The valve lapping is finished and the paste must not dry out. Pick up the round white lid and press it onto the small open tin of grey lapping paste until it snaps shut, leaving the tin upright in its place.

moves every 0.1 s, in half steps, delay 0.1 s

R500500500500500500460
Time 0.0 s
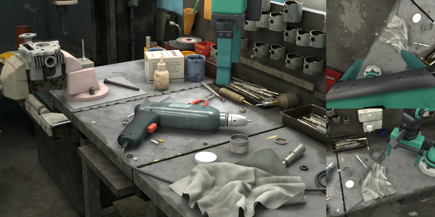C522 R524563440500600500525500597110

R499500510
R500502525
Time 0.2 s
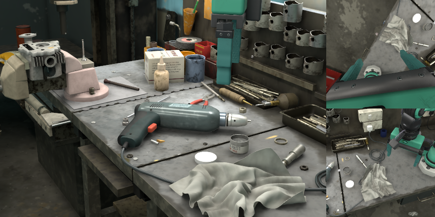C522 R524563440500600500525500597085

R498506553
R498514584
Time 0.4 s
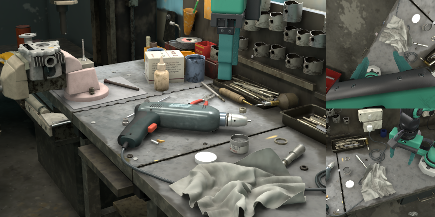C522 R524563442500600500525500597070

R495528611
R495540627
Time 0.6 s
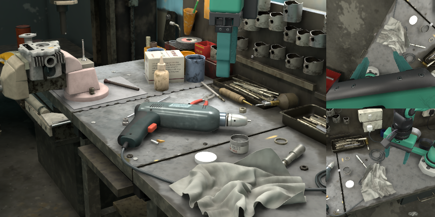C522 R524564448500600500525500597070

R496554631
R496562631
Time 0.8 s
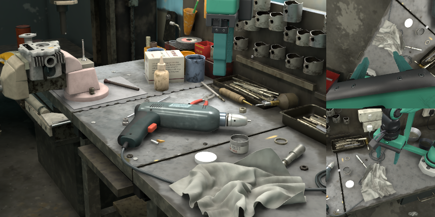C522 R523567458500600500525500597070

R497572628
R496580623
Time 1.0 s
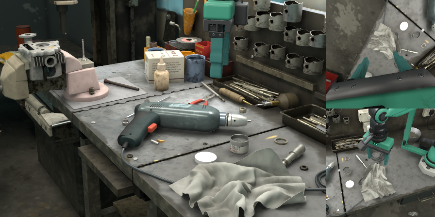C522 R523571468500600500525500597070

R498588617
R497596613
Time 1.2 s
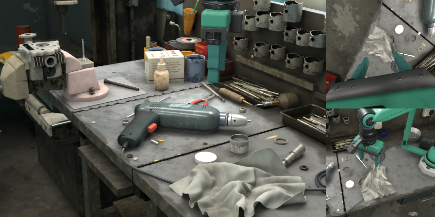C522 R523578478500600500525500597070

R496602607
R498608601
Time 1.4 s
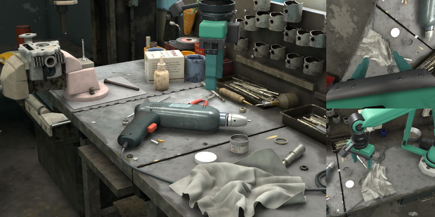C522 R523585487500600500525500597070

R498614593
R498620584
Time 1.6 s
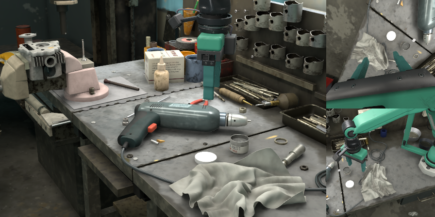C522 R522593494500600500525500597070

R497626574
R498632564
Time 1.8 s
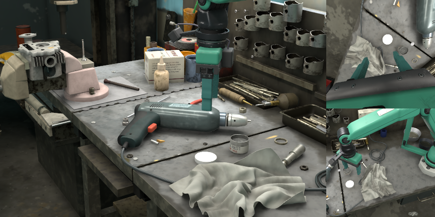C522 R522605502500600500525500597070

R497628549
R499618535
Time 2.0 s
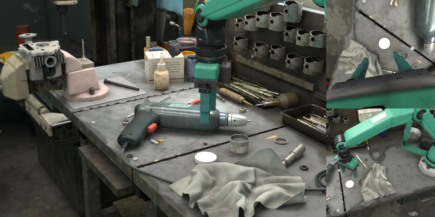C522 R522612506500600500525500597070

R501594521
R501570513
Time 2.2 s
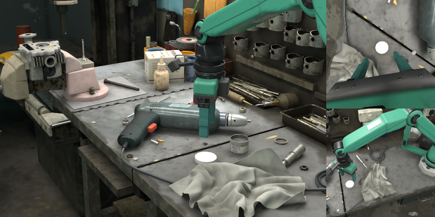C522 R522622508500600500525500597070

R501544504
R499524502
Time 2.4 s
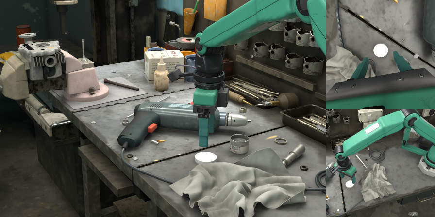C522 R522627509500600500525500597070

hold
hold
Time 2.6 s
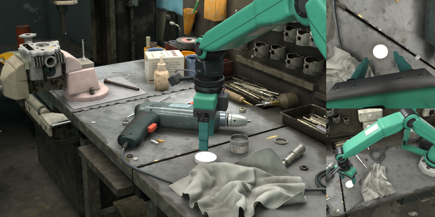C522 R522629510500600500525500597070

hold
R500502500
R500510500
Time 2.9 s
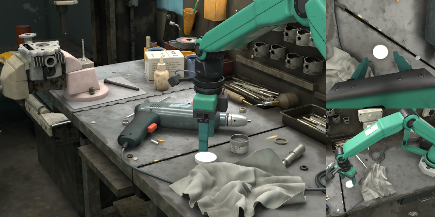C522 R522629510500600500525500597070

R500520500
R501536498
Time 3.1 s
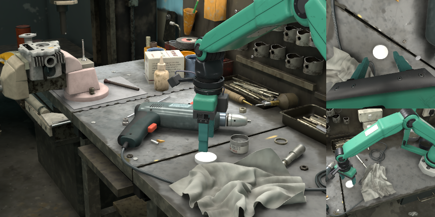C522 R522630510500600500525500597070

R501546498
R501548498
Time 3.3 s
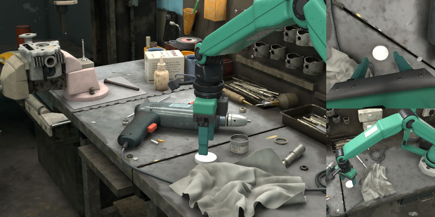C522 R522632509500600500525500597070

R500542500
R500530500
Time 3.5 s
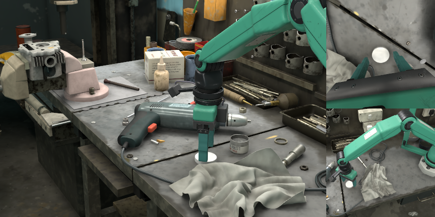C522 R522637509500600500525500597070

R499522502
hold
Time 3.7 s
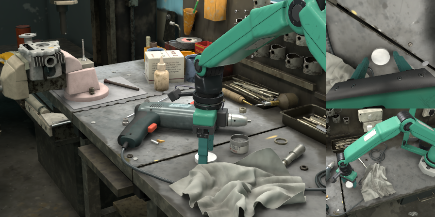C522 R522639509500600500525500597070

hold
R500502500
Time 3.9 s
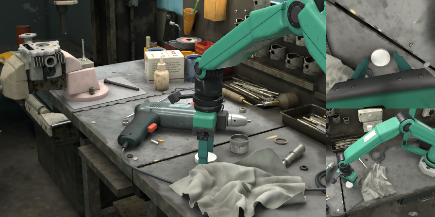C522 R522640509500600500525500597070

R500500500500500500460
R500500500500500500460
R500500500500500500460
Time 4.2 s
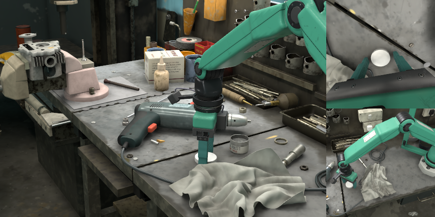C522 R522640509500600500525500597070

R500500500500500500460
R500500500500500500490
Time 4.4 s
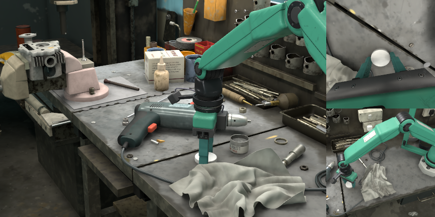C522 R522640509500600500525500597051

R500500500500500500490
R500500500500500500490
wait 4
R502486501
R505468503
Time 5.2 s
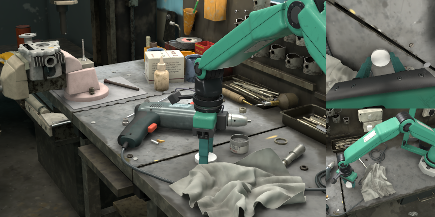C522 R522640509500600500525500597051

R518442511
R535426524
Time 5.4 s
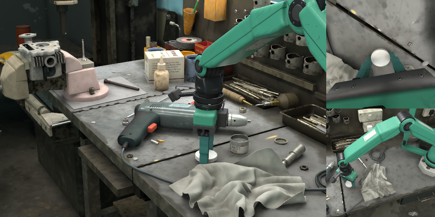C522 R523637510500600500525500597051

R560424539
R580434550
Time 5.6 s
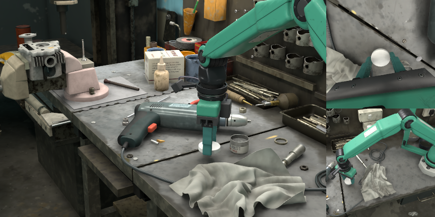C522 R525632511500600500525500597051

R587456554
R583472553
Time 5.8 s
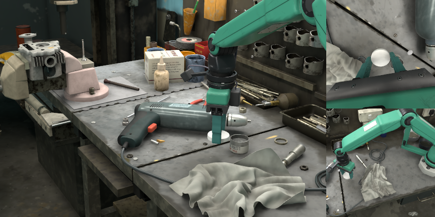C522 R531627515500600500525500597051

R565486542
R548494529
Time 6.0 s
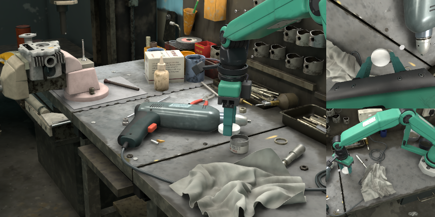C522 R538624519500600500525500597051

R528498518
hold
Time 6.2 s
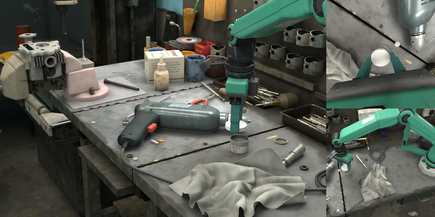C522 R542624522500600500525500597051

hold
hold
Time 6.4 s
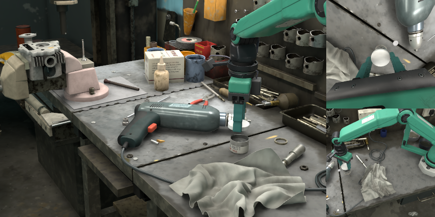C522 R543624522500600500525500597051

hold
R502510499
R504518499
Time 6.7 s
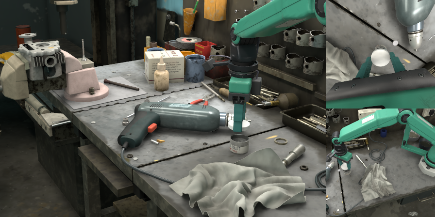C522 R543624522500600500525500597051

R507528498
R504532499
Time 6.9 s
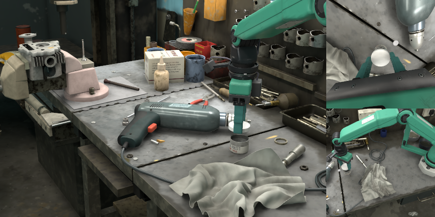C522 R543625522500600500525500597051

R502530499
R502526501
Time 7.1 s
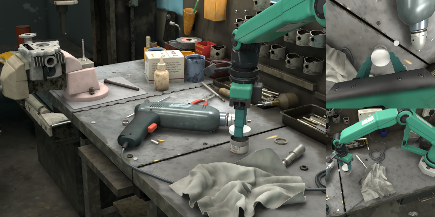C522 R544628522500600500525500597051

R500522500
R500520500
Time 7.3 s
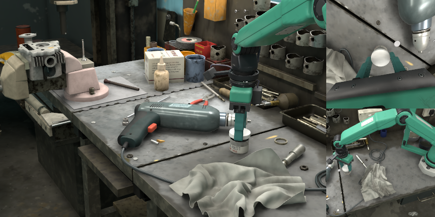C522 R544630522500600500525500597051

R500518500
R500518500
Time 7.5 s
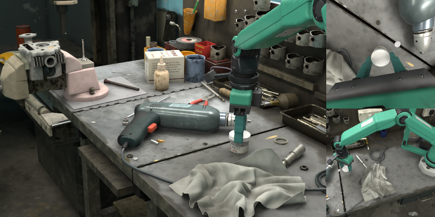C522 R544632522500600500525500597051

R500520500
R500520500
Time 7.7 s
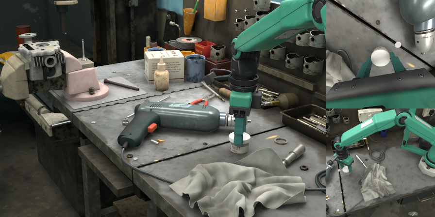C522 R544633522500600500525500597051

R500522500
R501524498
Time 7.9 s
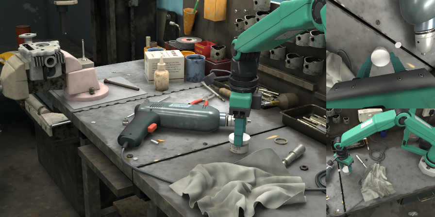C522 R544633522500600500525500597051

R500524500
hold
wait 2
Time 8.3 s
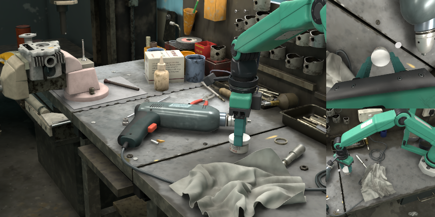C522 R544633522500600500525500597051

R501514498
R501504498
R501498498
R501492498
